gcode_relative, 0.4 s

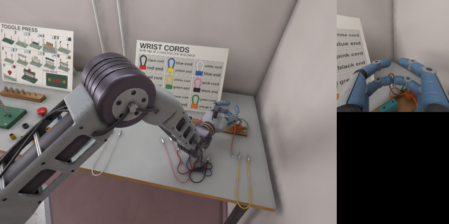R 1126 128 109, 95 31 1, 31 -95 1, 17, tips 18 -11 141, 18 21 145, -18 9 131, -18 -9 130. Camera 601 -259 622, 38 63 -67, 87 -49 3

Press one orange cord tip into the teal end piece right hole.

G91 G1 X-5.0 Y-0.5 Z-4.7 A-0.4 B0.8 C0.0 S16.3
